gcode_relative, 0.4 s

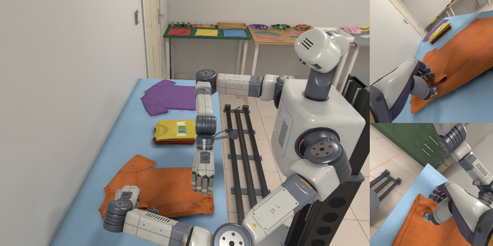R 385 106 93, 0 0 -100, 0 100 0, 43, tips 15 18 124, 21 76 125, 4 76 125, -13 76 122, -28 78 109. L 644 165 35, 5 -32 -95, -5 94 -32, 27, tips 15 -26 124, 21 -68 126, 4 -68 125, -13 -69 122, -27 -71 109. Base. Camera 426 797 816, 5 -83 -55, -100 -6 1

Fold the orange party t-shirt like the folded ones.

T1 G91 G1 X0.0 Y0.0 Z0.0 A0.0 B0.0 C0.0 S43.5
T2 G91 G1 X0.5 Y-7.3 Z-5.3 A7.5 B0.5 C0.1 S27.7
